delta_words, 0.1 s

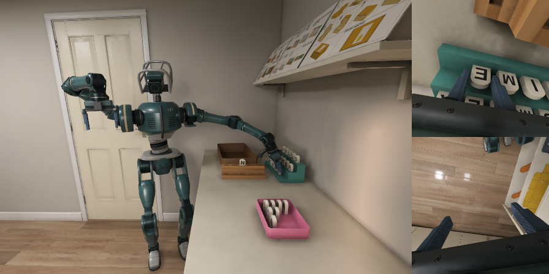R -492 128 872, 0 100 0, 94 0 34, 110. L 448 456 1102, 37 93 -1, 3 0 100, 41. Base. Camera 1315, -1 21 98, 100 2 0

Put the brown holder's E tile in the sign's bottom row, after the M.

R right 0 L left 8 up 20 tipaway 0
